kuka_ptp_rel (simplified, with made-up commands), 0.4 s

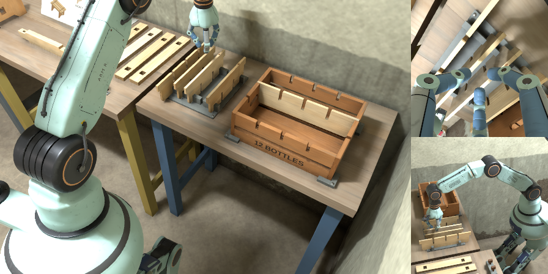R joints 5 38 66 1 65 83, 603 -55 135, 2 0 -100, 1 -100 0, 27, tips 0 -22 146, 18 11 147, -19 11 147. Torso joints 223. Base. Camera -308 -462 822, 59 27 -76, 39 -92 -3

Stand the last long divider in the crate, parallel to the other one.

PTP_REL {A1 -3.75, A2 2.02, A3 -1.91, A4 -1.29, A5 -0.51, A6 13.47}
GRIP(27.0)
